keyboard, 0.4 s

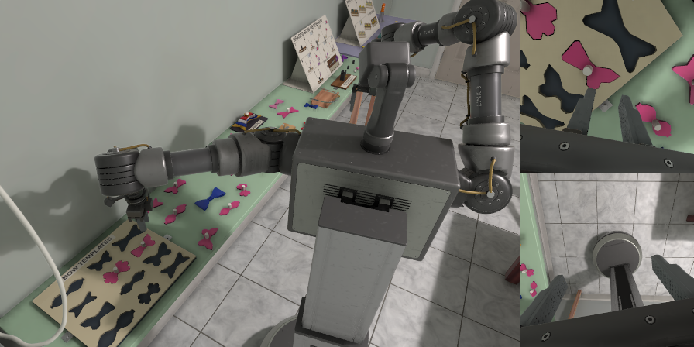R 375 643 1052, 0 100 0, 96 0 -29, 110. L -407 951 809, -1 100 0, -3 0 100, 32. Base. Camera 1953, 0 66 75, 100 0 0

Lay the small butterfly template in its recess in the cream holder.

L> d28 r4 w88 q2 j2
